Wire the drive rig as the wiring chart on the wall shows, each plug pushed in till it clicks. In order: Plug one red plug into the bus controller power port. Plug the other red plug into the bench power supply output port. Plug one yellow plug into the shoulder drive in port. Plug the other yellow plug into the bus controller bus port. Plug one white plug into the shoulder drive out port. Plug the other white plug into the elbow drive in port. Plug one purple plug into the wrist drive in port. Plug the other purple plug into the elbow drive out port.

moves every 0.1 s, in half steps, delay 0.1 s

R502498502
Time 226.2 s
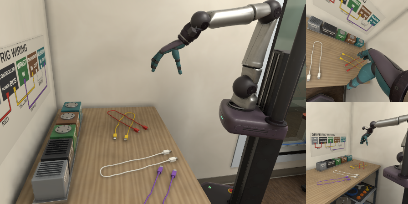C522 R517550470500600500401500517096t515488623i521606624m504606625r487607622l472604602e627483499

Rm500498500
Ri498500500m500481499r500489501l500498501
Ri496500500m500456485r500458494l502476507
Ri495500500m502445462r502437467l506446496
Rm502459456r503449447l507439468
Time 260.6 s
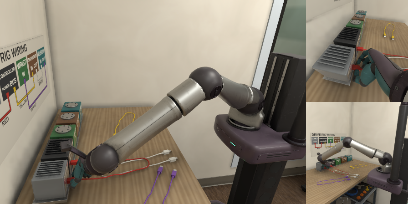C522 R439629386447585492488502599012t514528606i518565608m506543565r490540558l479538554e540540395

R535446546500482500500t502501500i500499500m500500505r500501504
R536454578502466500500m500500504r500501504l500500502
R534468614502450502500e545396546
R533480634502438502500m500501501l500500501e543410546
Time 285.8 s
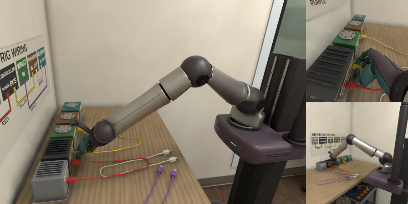C522 R430631422447584491487502599002t514535606i518560610m507544564r491541557l479538554e534535408

hold
hold
R498498500t505517490i504481488
R502496506t501506497i501493497
R504498508t500499500i500501500
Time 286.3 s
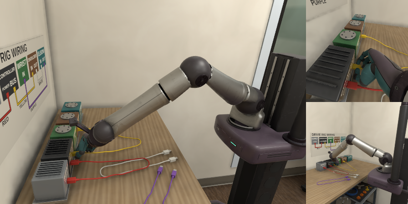C522 R430631422447584491487502599003t514534606i518560610m507544564r491541557l479538554e534536408

R505496510t500496501i500503500
R509486510t500494501i500505500
R515472509t501491501i499509498m500499505r500499502l500500503
R527454511500504500500t502491501i499506499m500500506r500499506
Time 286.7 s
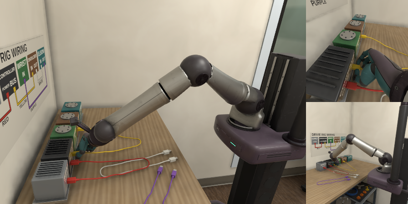C522 R430630423447584490486502599008t514530607i518563610m507544564r491541557l479538554e534534408

R539444510500508500500t503498500i500502499m500499507
R557446513500524500500m500500506l500500502
R571456514500542500500t501503499r499500502
R583472514500560500500r499500502
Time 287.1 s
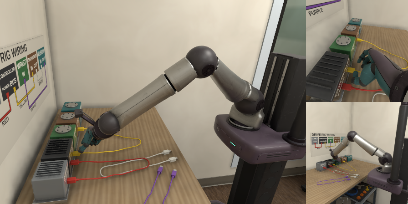C522 R436622425446584493491502600016t517525607i517568608m507543572r491540563l479538557e539527408

R587484515500572500500l500501501e506498492
R589494513500578498500m500501501r500500502e490506509
R589498515500582498500l500501501e475510525
R589500517500582498500e468514536
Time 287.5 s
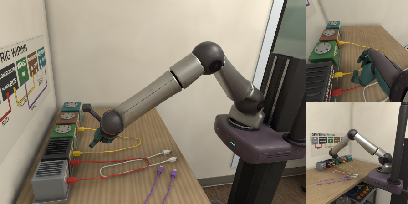C522 R451619428448584516533503595014t517526606i518568608m507543574r490540565l478539559e541524408

R589500517502582498500e462516546
R589502517502582498500e459518558
R587502517500584498500e461518558
R587500517500584498500e463518558
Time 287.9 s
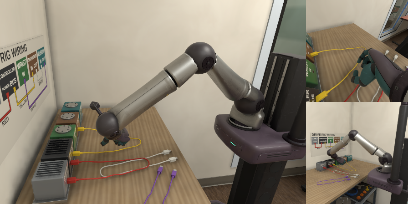C522 R464619431459584535567502574014t517526606i518568608m507544575r490540566l478539559e536526414

R587500517500584498500e469514560
R587500517500582498500e470510568
R585502517500582498500e472506578
R585502519500582498500e475504593
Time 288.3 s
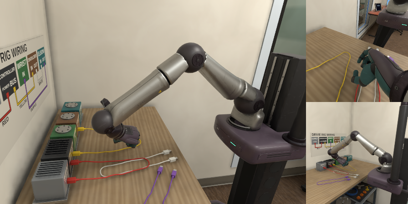C522 R479619434479584550593502536014t517526606i518568608m507544575r490540566l478539559e532527424

R585502519500584498500e478502609
R585502519500584498500e485500623
R585500519500584498500e493498633
R585500519498584498500e506496640
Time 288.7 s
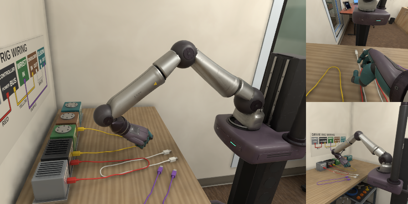C522 R496619437507584554599501485014t517526606i518568608m507544575r490540566l478539559e528526445

R585500519498584498500e516496649
R585502519498584498500e527504663
R583506520498582498500e537514668
R569524518498572498500e536526650
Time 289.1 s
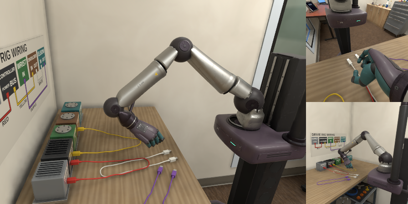C522 R509620440528584546585501447014t517526606i518568608m507544575r490540566l478539559e530526463

R553540513498560500500e531536621
R528552504498540500500e511550584
R510552499e497558554
R500538498e492548530
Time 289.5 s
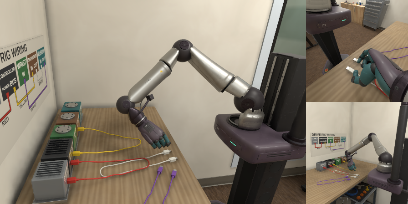C522 R519625442543584533561500421014t517526606i518568608m507544575r490540566l478539559e535531484

hold
hold
hold
hold
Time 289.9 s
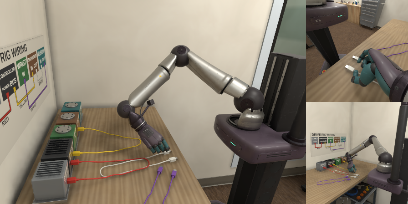C522 R518630441544584531558500419014t517526606i518568608m507544575r490540566l478539559e534536488

hold
hold
R502500498
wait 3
R510516507500500498500e499518514
R519532513502500498500e500536528
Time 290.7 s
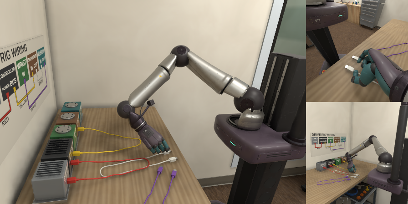C522 R519631441544584531558500419014t517526606i518568608m507544575r490540566l478539559e534537488

R525542517e502550540
R523540515e504552540
R517532511e506546534
R513524509e503540526
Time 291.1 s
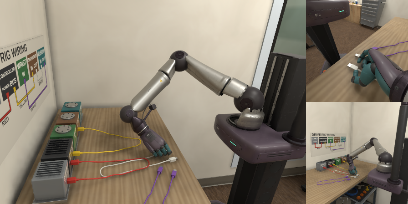C522 R522637444545583532558500419014t517526606i518568608m507544575r490540566l478539559e534545495

hold
R504506502
hold
R502500500
